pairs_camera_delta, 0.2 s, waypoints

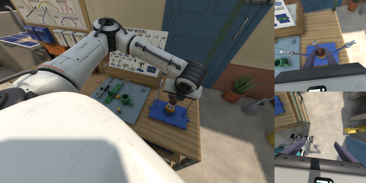R 459 242 19, 0 70 71, 71 50 -49, 128. L 200 30 515, 19 28 94, 93 27 -26, 41. Base. Head 45 46. Camera 551, 0 -70 -71

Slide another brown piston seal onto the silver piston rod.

R: position x=+0 y=+0 z=+0 | L: position x=+0 y=+6 z=+6 rotation rx=+0.0 ry=+0.1 rz=+0.0 grip=-10 | base forward=+0 left=+0 turn_left=+0.0
